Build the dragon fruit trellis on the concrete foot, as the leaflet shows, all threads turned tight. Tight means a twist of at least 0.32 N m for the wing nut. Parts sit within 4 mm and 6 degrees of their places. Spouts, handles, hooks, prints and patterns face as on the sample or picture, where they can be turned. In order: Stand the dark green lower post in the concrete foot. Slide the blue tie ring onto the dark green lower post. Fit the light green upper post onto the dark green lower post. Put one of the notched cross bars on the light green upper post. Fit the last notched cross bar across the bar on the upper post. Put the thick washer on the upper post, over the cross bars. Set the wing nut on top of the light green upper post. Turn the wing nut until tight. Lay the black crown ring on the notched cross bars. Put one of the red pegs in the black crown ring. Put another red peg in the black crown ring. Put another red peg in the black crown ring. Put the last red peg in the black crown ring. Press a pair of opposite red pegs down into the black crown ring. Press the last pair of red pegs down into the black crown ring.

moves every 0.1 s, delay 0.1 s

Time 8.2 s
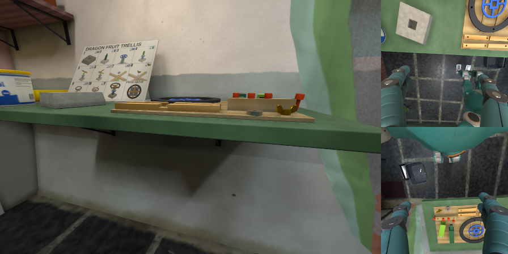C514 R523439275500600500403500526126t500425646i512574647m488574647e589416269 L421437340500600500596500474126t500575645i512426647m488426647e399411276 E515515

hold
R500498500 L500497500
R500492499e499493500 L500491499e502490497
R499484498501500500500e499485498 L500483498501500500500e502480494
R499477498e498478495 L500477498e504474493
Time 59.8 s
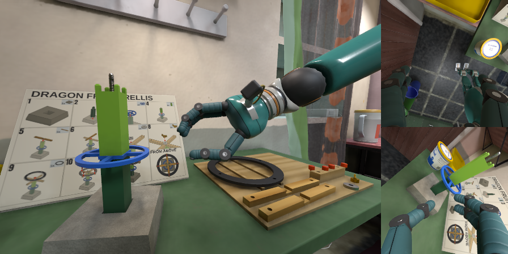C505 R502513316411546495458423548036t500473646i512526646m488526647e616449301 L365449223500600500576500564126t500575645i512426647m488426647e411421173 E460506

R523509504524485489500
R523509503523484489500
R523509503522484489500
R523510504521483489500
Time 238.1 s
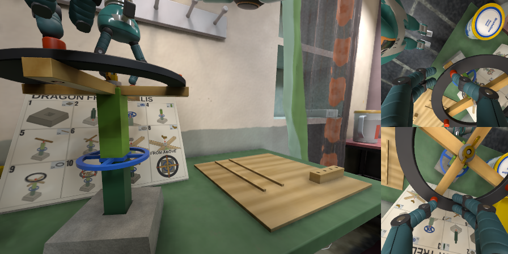C505 R459478338500600501427501432028t500478645i512523647m488522647e529438320 L471478282499600502422498562029t500523644i512477646m488477646e436407216 E460506

hold
Lt500504503
Rt500495503 L500508500
R500505501 L500504500t500505503
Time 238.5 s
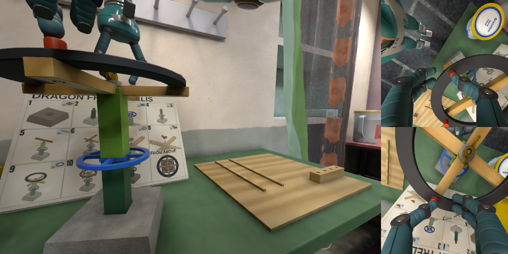C505 R459478338501600502427502432028t500478644i512523647m488522647e529437320 L471478282499600502422497562028t500522644i512477646m488477646e436407217 E460506

R500500501 L500499500t500505503
R500492501t500495503 L500492500t500505503
R500484500 L500485500
R500478499t500500499 L500479499t500500499
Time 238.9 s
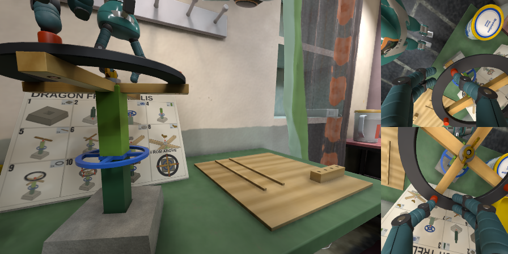C505 R459476338501600500427501432033t500473647i512523647m488522647e528437319 L471475282499600501422499562033t500527647i512477646m488477646e436406216 E460506

R500481499t500503498 L500481499t500498498
R500490500 L500490500t500497498
Rt500502499
L500501501
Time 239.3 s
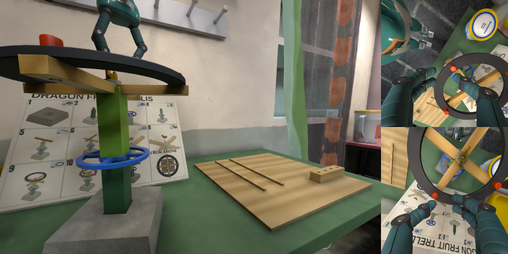C505 R459469338500600500427500432030t500475646i512523647m488522647e527434317 L471469282500600501422499562031t500525646i512477646m488477646e437405215 E460506

R500501500
hold
hold
hold
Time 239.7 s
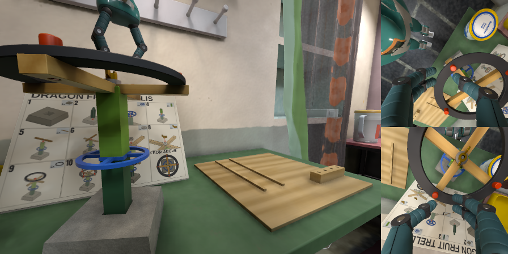C505 R459469338500600500427500432030t500476646i512523647m488522647e527434317 L472468281500600501422499562030t500524645i512477646m488477646e437405215 E460506

L500502500
hold
hold
hold
R507499503t500492500i500508500m500508500 L495499494t500509500i500491500m500491500
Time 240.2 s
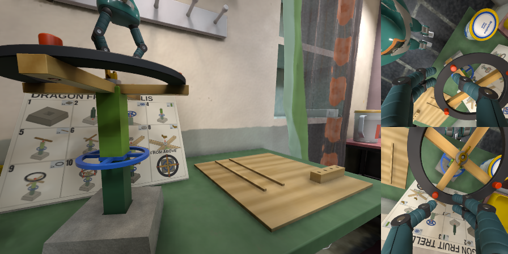C505 R459469338500600500427500432030t500476646i512523647m488522647e527434316 L472469281500600501422499562030t500524645i512477646m488477646e437405215 E460506

R515497507t500485500i500515500m500516500 L490497486t500515500i500485500m500485500
R525494512 L484494477
R533492515e529493506 L480492470e476500474
R537491517e532490504 L477491467e473502470
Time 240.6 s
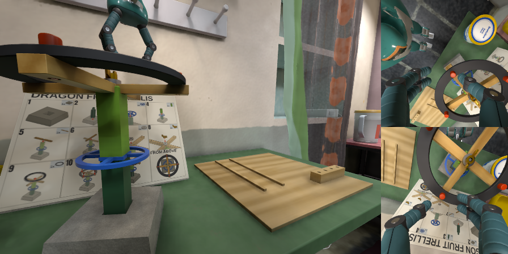C505 R465467341500600500427500432054t500464646i512534647m488535647e532433318 L468467276500600501422499562054t500536646i512465646m488465646e433404209 E460506

R537492517e531494504 L475491467e472506470
R535492516i500501500 L477491469e474508473
R530493514 L480493473e480507476
R522494511 L486494480
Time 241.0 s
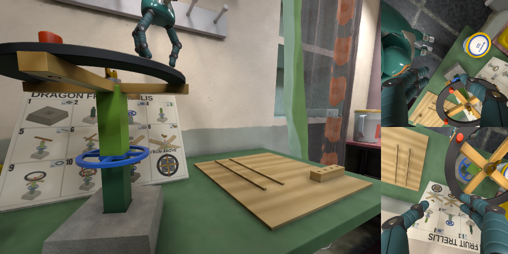C505 R481463348500600500427500432060t500461646i512537647m488538647e546430320 L457463261500600501422499562060t500539645i512462646m488462646e420406195 E460506

R515498507 L491498487
R507499504 L496498494
hold
hold
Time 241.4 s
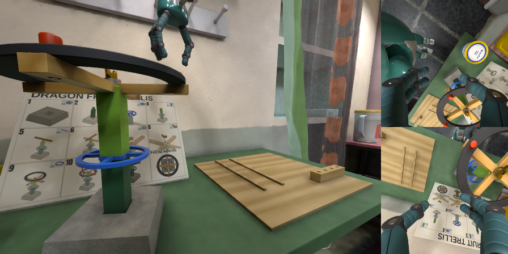C505 R489461352500600500427500432060t500461646i512538647m488538647e551430321 L453461255500600501422499562060t500539645i512462646m488462646e417407189 E460506

R500500500 L500501500
hold
hold
R500500500
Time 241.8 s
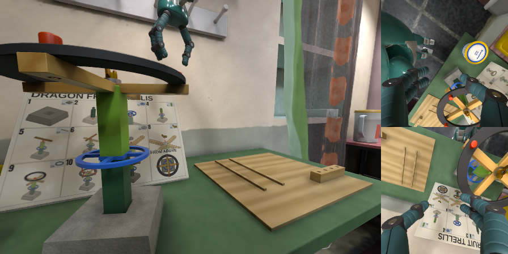C505 R489461352501600500427501432060t500461646i512538647m488538647e551430320 L453461255500600500422500562060t500539645i512462646m488462646e417407189 E460506

hold
hold
hold
R500500500
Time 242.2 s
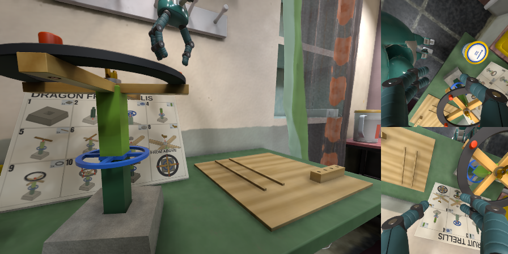C505 R489461352501600500427501432060t500461646i512538647m488538647e551430320 L453461255500600500422500562060t500539645i512462646m488462646e417407189 E460506

done
